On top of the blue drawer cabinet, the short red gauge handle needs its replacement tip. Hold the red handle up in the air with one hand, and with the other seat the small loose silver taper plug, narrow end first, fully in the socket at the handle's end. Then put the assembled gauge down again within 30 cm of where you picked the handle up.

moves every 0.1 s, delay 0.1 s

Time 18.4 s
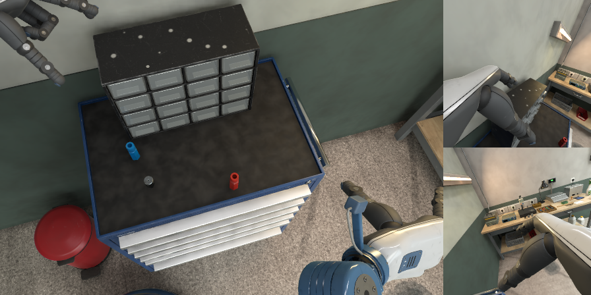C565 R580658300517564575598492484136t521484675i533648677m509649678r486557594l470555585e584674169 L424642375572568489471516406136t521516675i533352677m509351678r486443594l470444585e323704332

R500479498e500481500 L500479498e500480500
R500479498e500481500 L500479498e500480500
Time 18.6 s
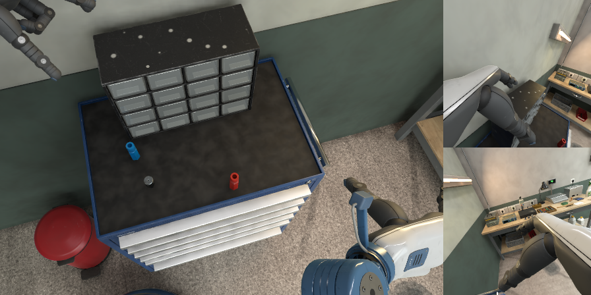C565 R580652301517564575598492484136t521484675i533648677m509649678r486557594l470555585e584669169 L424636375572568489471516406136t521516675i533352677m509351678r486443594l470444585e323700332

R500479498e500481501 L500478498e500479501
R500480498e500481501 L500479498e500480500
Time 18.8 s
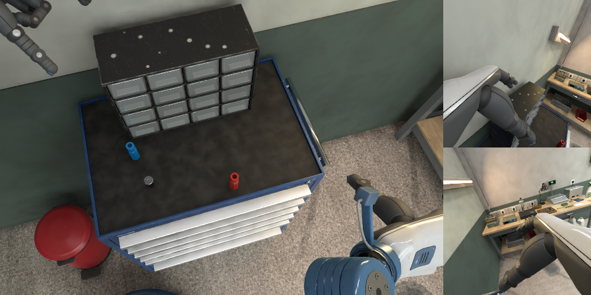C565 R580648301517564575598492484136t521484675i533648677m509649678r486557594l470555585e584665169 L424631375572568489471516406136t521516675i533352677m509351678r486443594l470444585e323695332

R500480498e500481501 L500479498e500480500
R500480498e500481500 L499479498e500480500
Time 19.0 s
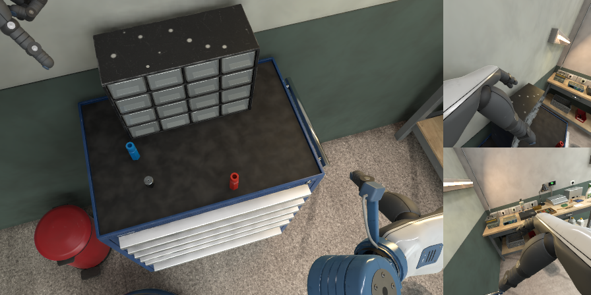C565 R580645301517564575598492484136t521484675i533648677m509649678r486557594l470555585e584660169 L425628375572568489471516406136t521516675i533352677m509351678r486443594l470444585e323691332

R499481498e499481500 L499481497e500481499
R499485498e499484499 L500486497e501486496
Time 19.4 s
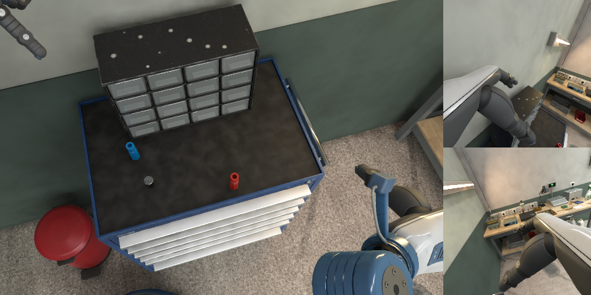C565 R580637301517564575598492484136t521484675i533648677m509649678r486557594l470555585e584652169 L424620375572568489471516406136t521516675i533352677m509351678r486443594l470444585e323683331

hold
hold
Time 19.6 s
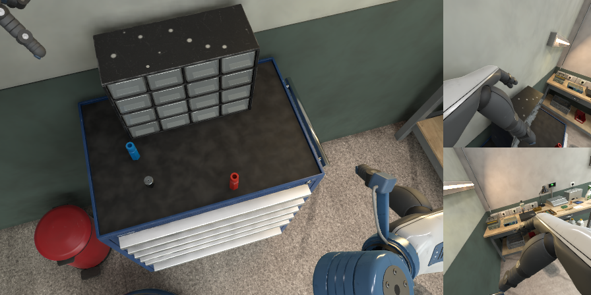C565 R580637301517564575598492484136t521484675i533648677m509649678r486557594l470555585e584651169 L424620375572568489471516406136t521516675i533352677m509351678r486443594l470444585e323683331

hold
R495506500500497500500t500501500i501499500m500499500 L508502500501499501500t500499500i501503501m500501500
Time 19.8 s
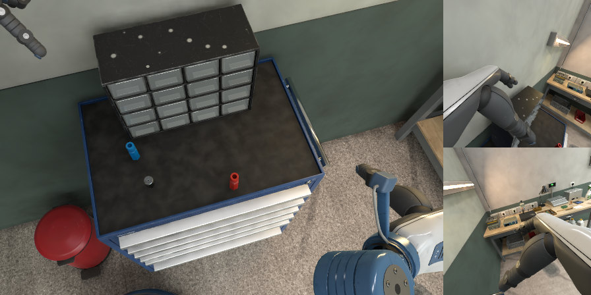C565 R580637301517564575598492484136t521484675i533648677m509649678r486557594l470555585e584652169 L424620375572568489471516406136t521516675i533352677m509351678r486443594l470444585e323683331

R490516502500493500500t500504501i501496501m500496500 L518506504503497502500t500496501i501507501m500504500
R485528506499488500500t500507501i500493500m500493500 L530511509504494502500t500493501i500510501m500507500
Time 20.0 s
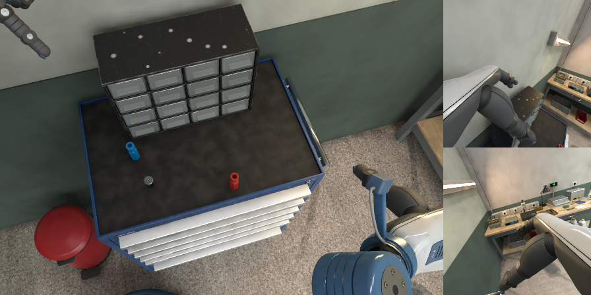C565 R579639301515564575599492487136t521485675i534644678m509649678r486557594l470555585e583652168 L427622376572569490472516406136t521515675i534354678m509352678r486443594l470444585e323683331

R481536510499484500500t500509501i500494499m500490500e495514479 L540515512505492503500t500491501i500510500m500510500
R478540511499482501500t500510500i500494498m500490500e494513478 L545518511506491504500t500490501i500509500m500510500
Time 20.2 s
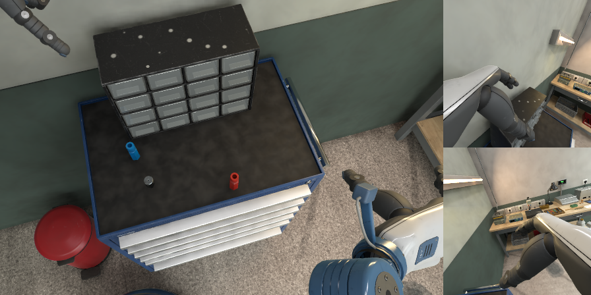C565 R575646304507565576600492497129t521491676i533639679m509643678r486557594l470555585e582655165 L434625379570571496476518405129t521510676i534362678m509357678r486443594l470444585e322681333

R478541511499482501500t500510500i500494499m500490500e494513479 L544519510507490503500t500490500i500509500m500510500
R479538511500483501500t500510500i500492500m500490500e494512482 L541519507507490502500t500490500i500510500m500510500
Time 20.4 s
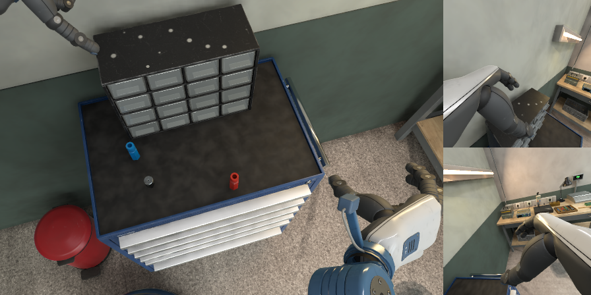C565 R569655307497566575599493511117t522497677i533635678m509636678r486557594l470555585e581658160 L444629383568574503481521404116t521503677i534368678m509364678r486443594l470444585e322676336

R479536510500484501500t500510500i500490500m500489500 L539519504506490502500t500490500i500511500m500511500
R481533509499484500500t500510500i500490500m500489500 L537519501506490502500t500490500i500510500m500511500
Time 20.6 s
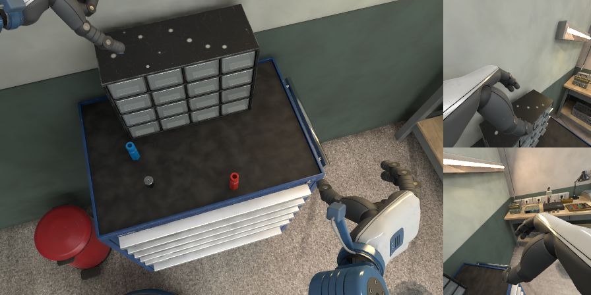C565 R564664310487566574597493523104t522504677i533629678m509629678r486557594l470555585e580660157 L453634385566575511487525404102t522496677i534375678m509371678r486443594l470444585e323672340

R482532509499485500500t500511500i500490500m500489500 L535520498506490502500t500489500i500510500m500511500e528494522
R483532509500486501500t500511500i500490500m500490500 L534521495506489501500t500490500i500504500m500510500
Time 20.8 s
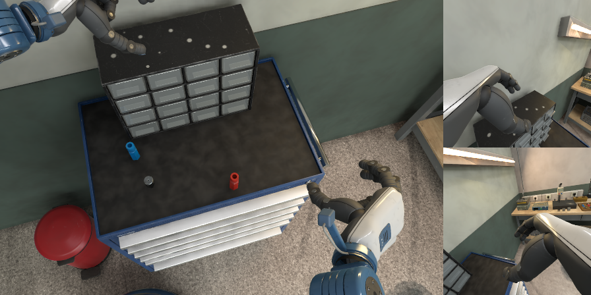C565 R560671312479568571594493534091t522510677i533622678m509622678r486557594l470555585e579662155 L460639386563575519494529405088t522490677i534381678m509378678r486443594l470444585e326667345

R482534510500485501500t500509500i500495500m500495500 L535524491507488501500t500491500i500504500m500505500
R480537511499484501500t500503500i500495500m500495500e498506501 L535527486507487501500t500497500i500503500m500504500
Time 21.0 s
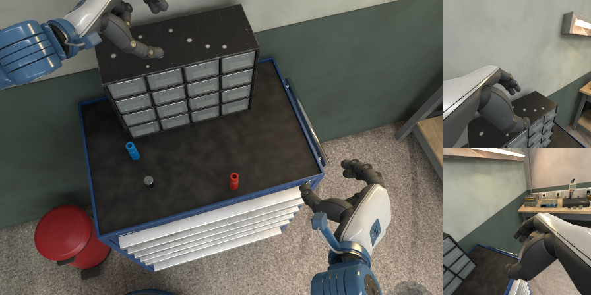C565 R555678314471568568590494544077t522518677i533616678m509616678r486557594l470555585e578664154 L467644386560575528502533406077t522483677i534385678m509385678r486443594l470444585e334669349

R479537512499484501500i500499500m500499500e499504506 L532530478506486500500t500498500
R477539512499483501500t500508499i500494500m500494499r500501497l500501498e499504509 L527533470506485500500t500496500i500503500m500504500r500499499l500500499
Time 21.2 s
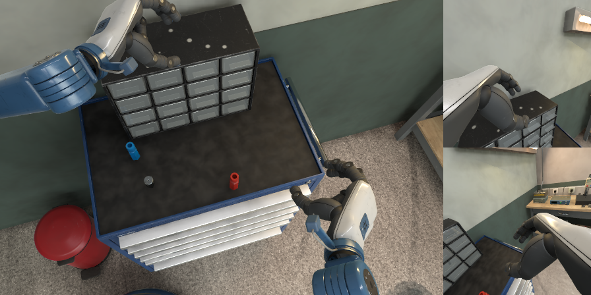C565 R550687317463568563583495555073t522519677i533614678m509613678r486557594l470555585e577666154 L475650383556574538512538408073t522481677i534387678m509386678r486443594l470444585e346675351

R476539512499482500500t500501500i500499500m500499500r499500500l500501500e500502513 L518534464505485499500t500501500i500501500m500501500l500501500
R476539513499482500500t500506500i500496500m500496500r500500499l500500499e502499518 L510535461503485497500t500500499
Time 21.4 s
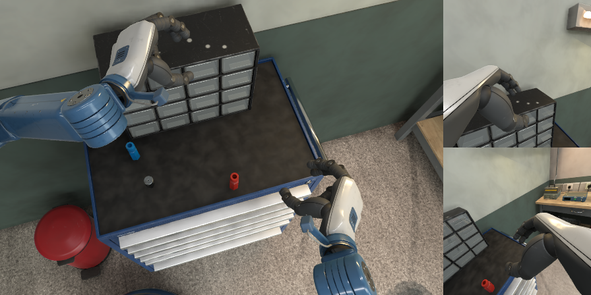C565 R545696320454569556575496566066t522523676i533611678m509611677r486557592l470556584e577666155 L480657377552571548522542412069t522478677i534388678m509388678r486443594l470444584e359684349

R474538514499483500500t500497500i500501500m500502500r500500501l500500501e503497523 L502535460501486497500t500501500e539548463
R474539514499483501500r500500501e504494528 L496534460500487497500e533559443
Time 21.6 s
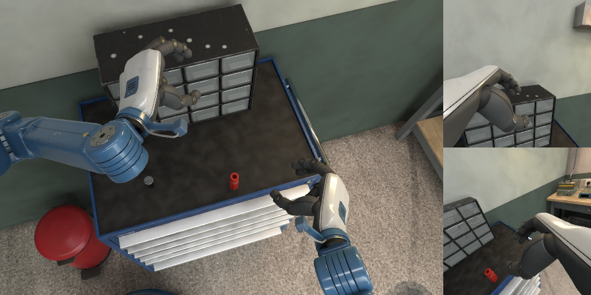C565 R539705323447569549565497576065t522524676i533610678m509610678r486557593l469556584e577666159 L481665369548568555533544416070t522480676i534388678m509388678r486443593l470445585e368692345

R473539514499483501500l501500501e505490534 L490534461499488496500l501499500e523560429
R473537514499483500500 L486534462498488496500e513555420
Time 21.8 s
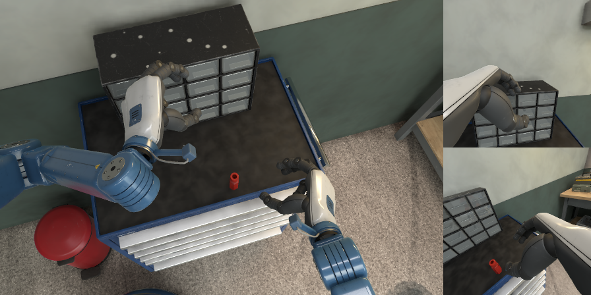C565 R533714326440569541555498584069t522521676i533611678m509612678r486557594l469556584e578665165 L480672360545567559542542420070t522480677i534388678m509388678r486443593l470445585e375704333

R474534514499484500500 L483534464497489495500e505548413
R478530512499486499500 L480534466497489495500e497540408
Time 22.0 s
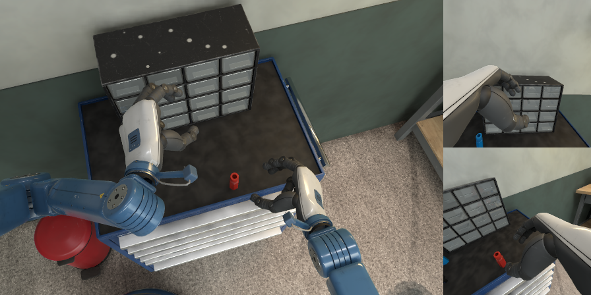C565 R527722328435569532543499590070t522521676i533612678m509612678r486557594l470556585e579662172 L477679352542566562550539423070t522480677i534388678m509388678r486442593l470444585e378716316

R483522509499490499500 L477535469496490495500e491531407
R488514506499493499500 L476535471496490495500e485519424
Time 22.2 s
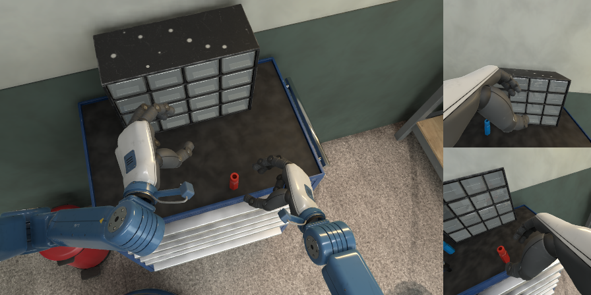C565 R523727330433569526536500593070t522521676i533612678m509612678r486557594l470556585e580659181 L473684347541566563556536425070t522480677i534388678m509388678r486442593l470444585e377725297

R493508502 L475536473495490495500e479508448
R497503501500499500500 L474536475494491495500e475502461
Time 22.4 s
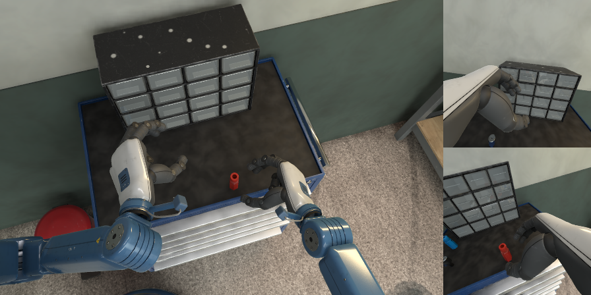C565 R520731331431570521530500595070t522521676i533612678m509612678r486557594l470556585e579660185 L467693339539567564564530429070t522480677i534388678m509388678r486442593l470444585e373730279

L472538479493491495500e472499465
L471539481492492495500e471497467
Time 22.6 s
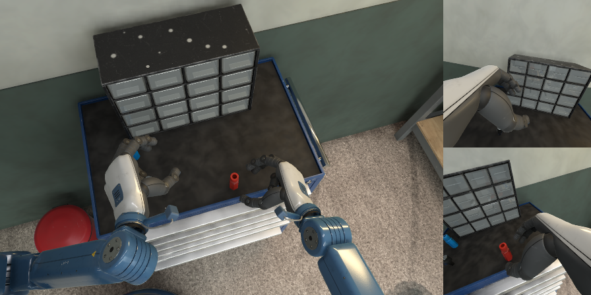C565 R520732331431569521529500596070t522521676i533612678m509612678r486557594l470556585e579660186 L462701334538568563570524432070t522480677i534388678m509388678r486442593l470444585e367730271

R498499499 L471539484491492495500e471495469
L471539487491492495500e473494472
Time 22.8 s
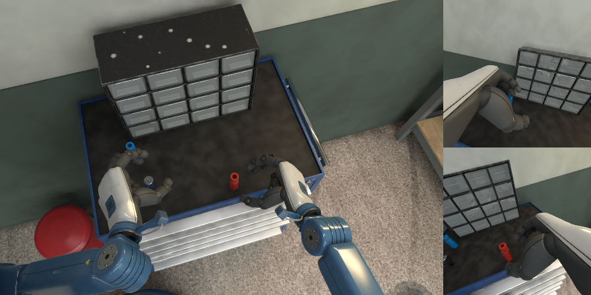C565 R520732332431569521529500596070t522521676i533612678m509612678r486557594l470556585e578660186 L455710330537570561574517435070t522480677i534388678m509388678r486442593l470444585e360729263

L473537491491493495500e475493476
L476534494491494496500e479493480
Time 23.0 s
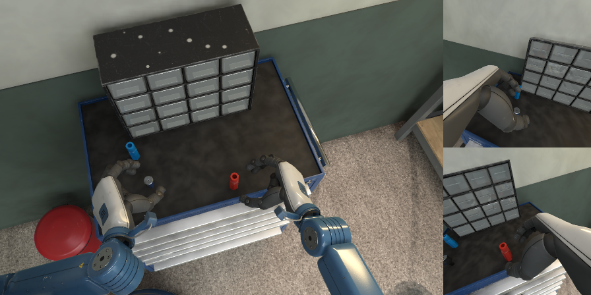C565 R520732331431570521529500596070t522521676i533612678m509612678r486557594l470556585e579660186 L449719327537572559579510439070t522480677i534388678m509388678r486442593l470444585e352727257

L481526497493495497500e486494486
L487517498495497498500e493497492
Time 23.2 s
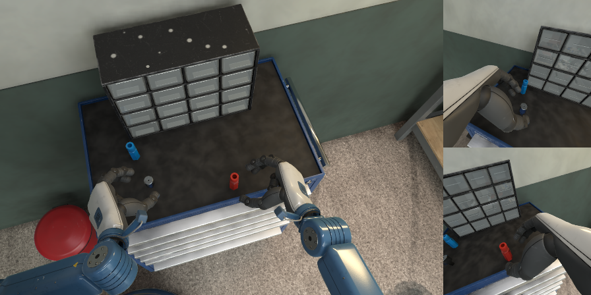C565 R520732331431570521530500596070t522521676i533612678m509612678r486557594l470556585e579660186 L446725327537573557581504441070t522480677i534388678m509388678r486442593l470444585e346725252

L493509499497498500500e499500497
L497503499
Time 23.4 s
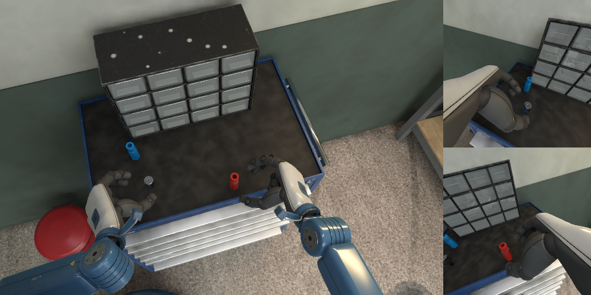C565 R520732331431570521530500596070t522521676i533612678m509612678r486557594l470556585e579661186 L443729326538575555582500443070t522480677i534388678m509388678r486442593l470444585e343724250

hold
hold
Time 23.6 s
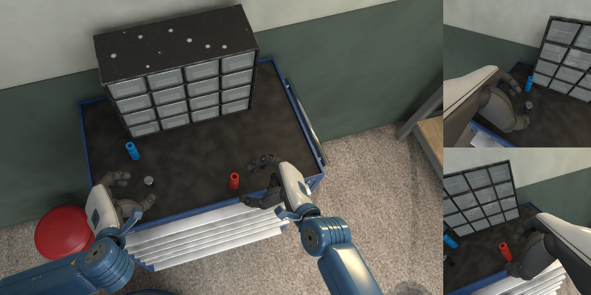C565 R520732331431569521530500596070t522521676i533612678m509612678r486557594l470556585e579660186 L442730326537575555583500444070t522480677i534388678m509388678r486442593l470444585e343724249

hold
hold
hold
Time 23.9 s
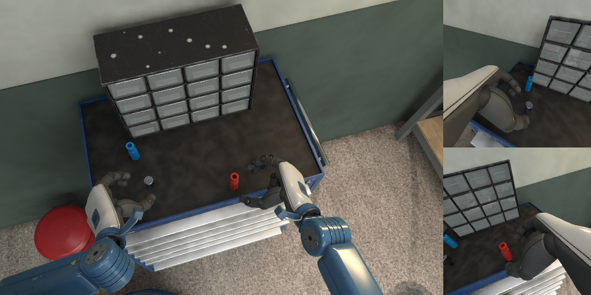C565 R520732331431569521530500596070t522521676i533612678m509612678r486557594l470556585e579660186 L442730326537576554583501444070t522480677i534388678m509388678r486442593l470444585e343724249

R498497499 L498498499
hold
hold
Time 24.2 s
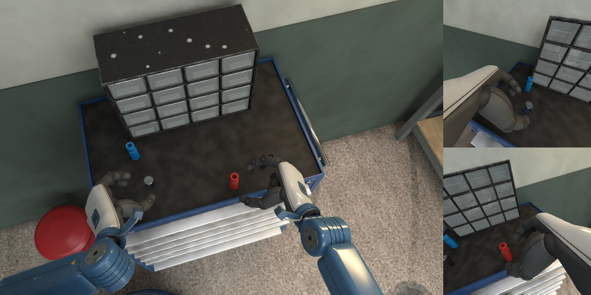C565 R520732331431569521530500596070t522521676i533612678m509612678r486557594l470556585e579660186 L442730326536576554583501444070t522480677i534388678m509388678r486442593l470444585e343724249

hold
R495503501t500503500i500497500m500498500 L502503503t500497500i500503500m500503500
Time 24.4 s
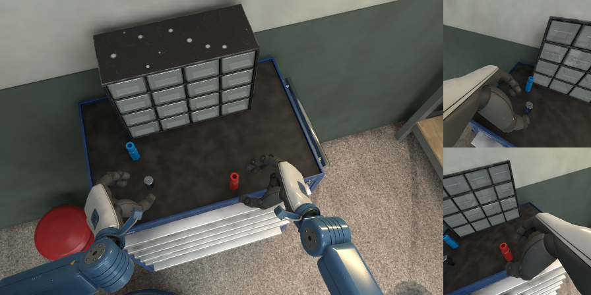C565 R519731331431569521530500596070t522521676i533612678m509612678r486557594l470556585e579660186 L442730326536576554583501444070t522480677i534388678m509388678r486442593l470444585e343724249

R491506503t500505500i500495500m500494500 L504507507t500493500i500505500m500506500
R487510505t500505500m500491500 L505511509t500495500i500506500
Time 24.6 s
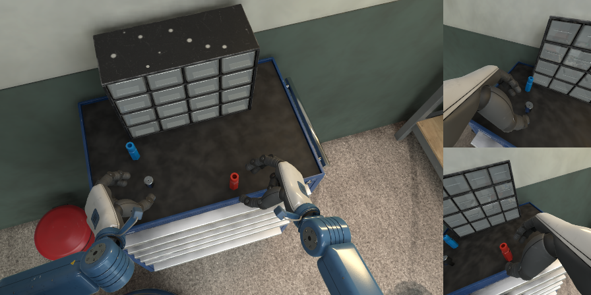C565 R519732332431569521530500596069t522521676i533611678m509612678r486557594l470556585e578661186 L442730326537575554583501444069t522479677i534389678m509388678r486442593l470444585e343724249

R486511506t500504500i500495500m500496500 L506512510t500495500i500506500m500505500
R485511505t500503500i500495500m500496500 L506513510t500496500i500505500m500505500
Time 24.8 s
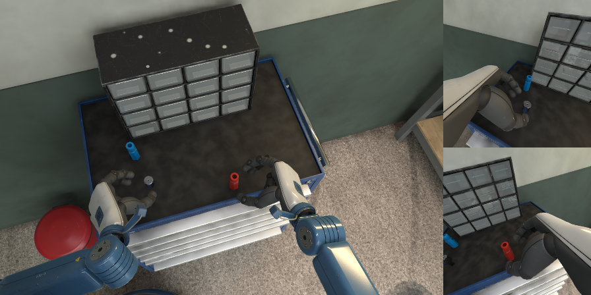C565 R517734333431569521529500596061t522525676i533607678m509606678r486557594l470556585e577662188 L444733329536576554583501444060t522474677i534393678m509393678r486442593l470444585e344725250

R487510504t500503500 L505512509t500496500e506502508
R489509502t500503500 L504510507t500497499i500503499l500500499e505502508
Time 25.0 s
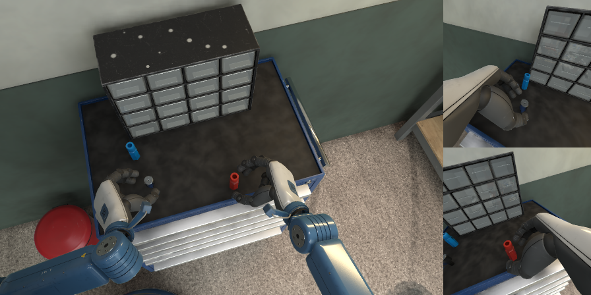C565 R514737334431569521529501596056t522527676i533604678m509605677r486557594l470556585e576664190 L445736331536576555583501444054t522472677i534397678m509396678r486442593l470444585e346725251

R492507501t500501500 L503506505t500491498i500505499m500504499r500500497l500500497e505502506
R495503500t500508499i500495499m500496499r500500497l500500498 L502503502t499499500i500499500m501500500r500501500l500501500
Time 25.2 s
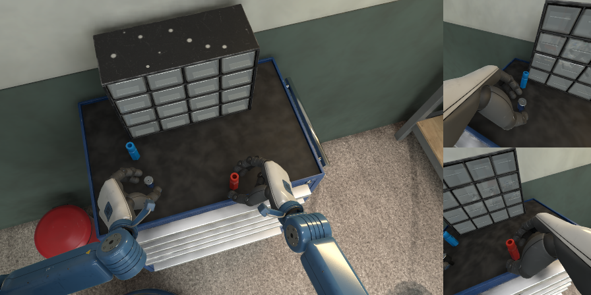C565 R512739335431569521529501596053t522528676i533603678m509603677r486557594l470556585e575666191 L446738333536576555583501444051t522470677i534398678m509398678r486442593l470444585e346725252

Rt499501500i501500500m500500501r500500499l500499500 Lm500499500l500500501
Rt500504500i500498500m500498500l500500499
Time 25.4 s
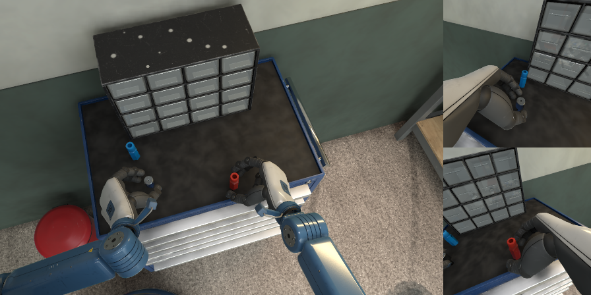C565 R510741335431569521529501596049t522531676i533601678m509602677r486557593l470556584e574666192 L447740334536575555583501444044t522466676i534401678m509400677r486443592l470445583e347726253

Rt500498501i500502501m500502501r500500502l500500501 L499499499
Rr500500501 Lt500501500
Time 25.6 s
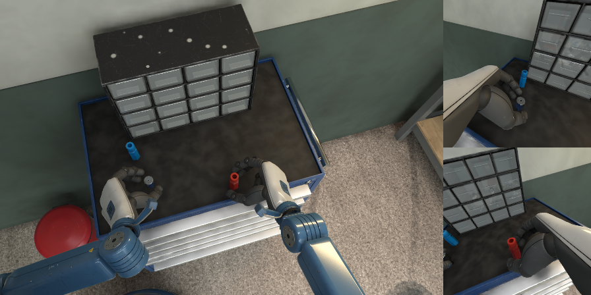C565 R510741335431569521529500596047t522532676i534601678m509601678r486557593l470555584e574667192 L447740334536575555583501444049t521468677i534398678m509398678r486443593l470445584e347726253

hold
Rl501500500
hold
Rt500502500i500497500m500498500 Lt500498500i500502500m500501500
Rt500505500i500494500m500494500 Lt500495500i500505500m500505500
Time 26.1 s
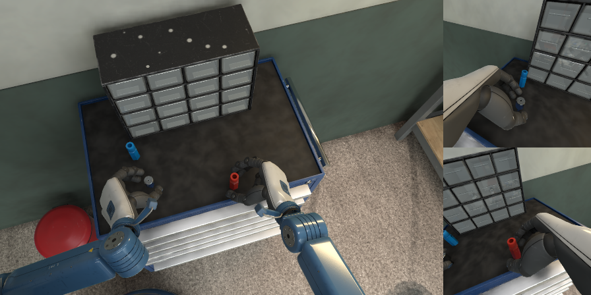C565 R510740335431569521530500596050t521531677i534601678m509602678r486557594l470555584e574666192 L447740334536576554583501444050t521469677i534398678m509398678r486443593l470444585e347726253

Rt500505500i500494500 Lt500495500i500505500
Rt500505500i500493500m500494500 Lt500496500i500505500m500505500
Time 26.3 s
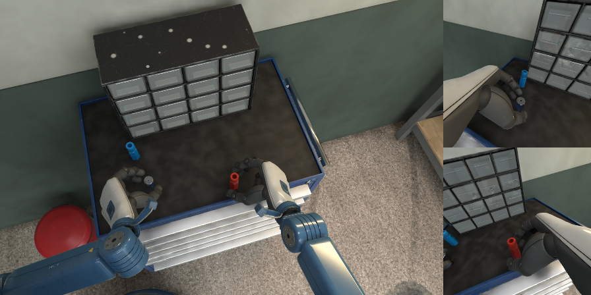C565 R510740335431569521530500596042t522534677i534597678m509598678r486557594l470555584e574666192 L447740334536576554583501444043t521466677i534401678m509401678r486443593l470444585e347726253

Rt500504500i500494500m500494500 Lt500496500i500505500m500505500
Rt500504500i500493500m500494500 Lt500496500i500505500m500505500
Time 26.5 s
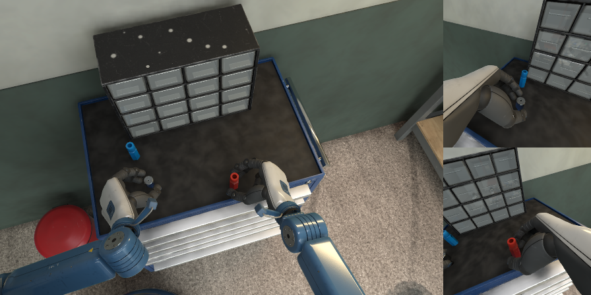C565 R510740335431569521530500596036t522537677i534593678m509595678r486557594l470555584e574666192 L447740334536576554583501444038t521463677i534404678m509404678r486443593l470444585e347726253

Rt500504500i500493500m500494500 Lt500496500i500505500m500505500
Rt499505500i500493500m500494500 Lt500496500i500505500m500505500
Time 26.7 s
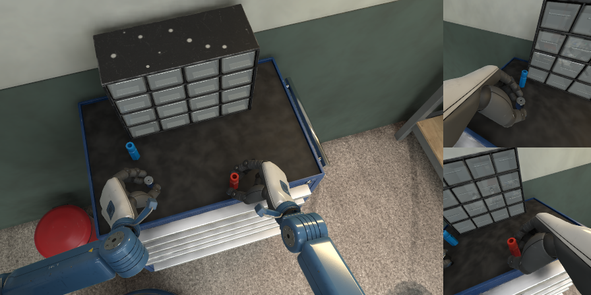C565 R510740335431569521530500596029t522540677i534589679m509591678r486557594l470555584e574666192 L447740334536576554583501444032t521461677i534408678m509407678r486443593l470444585e347726253

Rt499505500i500493500m500494500 Lt500496500i500505500m500505500
Rt500505500i500493500m500494500 Lt500496500i500505500m500505500
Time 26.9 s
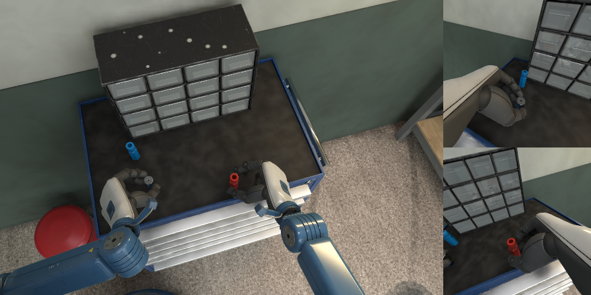C565 R510740335431569521530500596024t522542677i534585679m509588678r486557594l470555584e574666192 L447740334536576554583501444028t522459677i534410678m509410678r486443593l470444585e347726253

Rt501507498i499495498m500496498 Lt500495500i500505500m500505500
Rt502523493i498490496m500491495r500501497l500501497 Lt499500500i500501500m500505500
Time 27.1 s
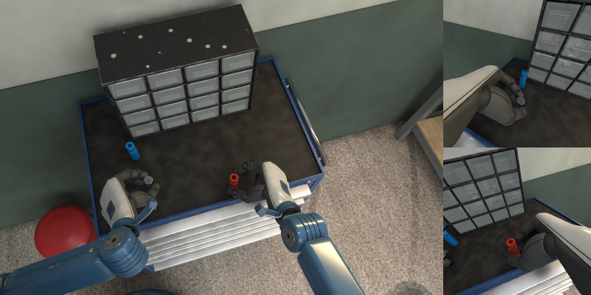C565 R510740335431569521530500596021t521542677i534583679m509585679r486557594l470555584e574666192 L447740334536576554583501444023t522457677i534413678m509413678r486443593l470444585e347726253

Rt504537486i497484493m499485492r500500496l501500496 Lt500501500m500501500
Rt504540484i496481492m499483491r500500496l501501496 Lt501484495i499508497m500505497r500499499l501500498
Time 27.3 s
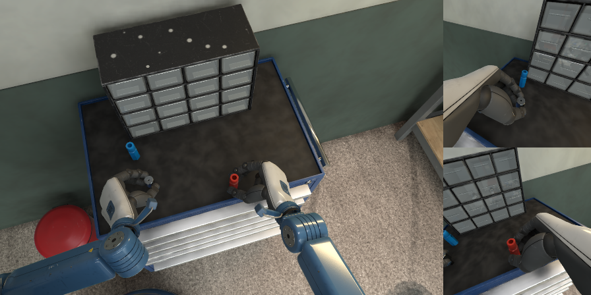C565 R510741335431570521530500596018t521544677i534582678m509585678r486557592l470556583e574666192 L447739334536576554583501444021t521458677i534414679m509416678r486443593l470444585e347726253

Ri496479492m499481492r500500496l501501496 Lt503471491i498514496m500510495r500500496l501500496
Rr500500496 Lt503470490i498515495m500511494r500500496
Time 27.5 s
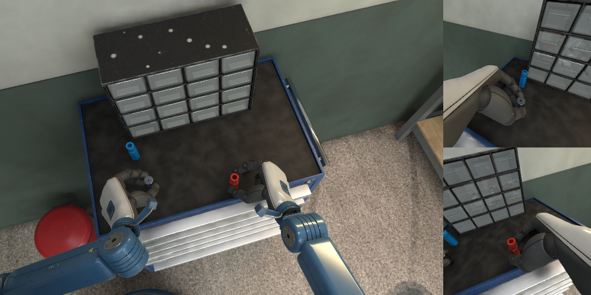C565 R510741335431569521530500596017t521545676i534582678m509584677r486557589l470556580e574666192 L447740334536576554583501444019t521455676i534415678m509416677r486443593l470444583e347726253

R499498499r500501496l500501497 L499498499t503472491i497515495m499512495r500500496l501499496
R499492500500499500500m499482491r500501496l500501497 L499493500500503500500r500500496l501499496e499499499
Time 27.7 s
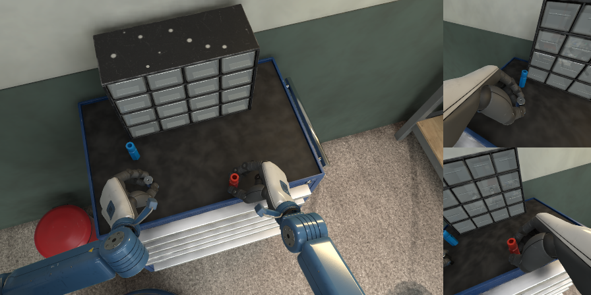C565 R510740335431569521530500596017t521545676i535582678m509584678r486557587l470557578e574666192 L447740334536576554583501444017t521454676i534415678m509416677r486443589l470444581e347726253

R500484503500497500500 L501486501500507500500r500500496e497498496
R502476510500496500500r499501496l500501497 L507478503500511500500r499499496l500499497e498499500
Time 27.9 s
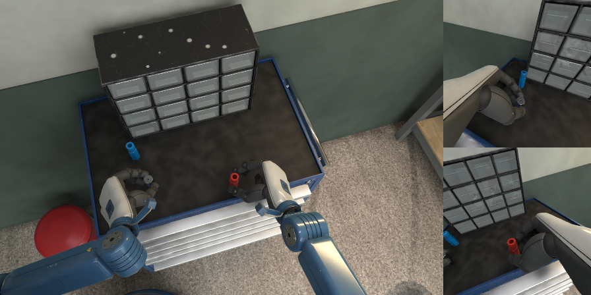C565 R510739336431569520528500596017t521545676i535582678m509584678r486558584l470558576e575666192 L447738334538576553581501441017t521454676i534415678m508416678r486443587l470443578e346725253

R504472517500495500500 L513471506501515500500r499499496l500499497e499501514
R506470522500495500500 L520469510501516500500t504469489i497517494m500514494r500499496l500499497e503502527
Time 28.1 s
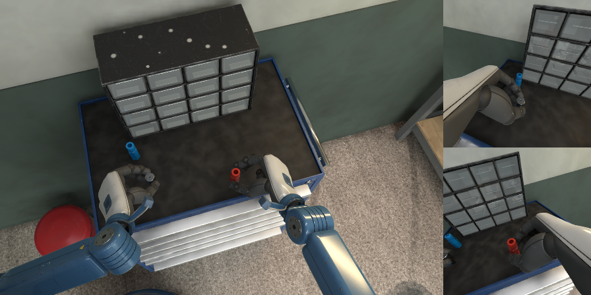C565 R511735337430569519526501596017t521545676i535581678m509584678r486558583l469558575e575663194 L449734334541576550577501436017t521454676i534415678m508416678r486443585l470443577e345725252

R507474524500495499500t505539485r500502498l500501498 L525471512501515500500t504465487i497519493m500515493r500499497l500499497e509503534
R506476524501495499500 L528474512501514500500t505462484i497521492m499517491r500498498e514503535
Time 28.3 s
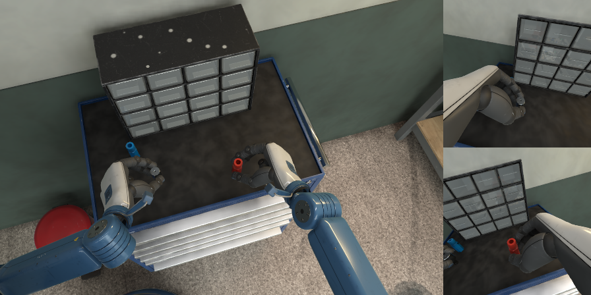C565 R513727343430569515522501598017t521545676i535581678m509584678r486559581l469559573e575662198 L455726337548576544566501425017t521454676i534415678m509416678r486442582l470442574e345725257

R505479520501496500500 L529475512501514500500t505462485l500499499e517504535
R504483514500498500500 L531475512501513499500r499498499l500499499e520503535
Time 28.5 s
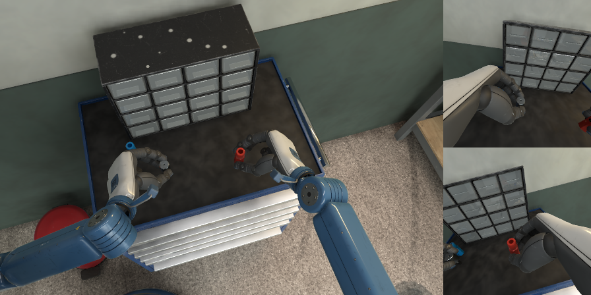C565 R514724347430570513518500598017t521545676i535581678m509584678r486560580l469560572e574661203 L460723339551576540560502420017t521454676i535415678m509416678r486442581l469441573e348726265

R503488508500499500500 L531476512500513499500r499498499e522501535
R501493503 L531477512500513499500e523500535
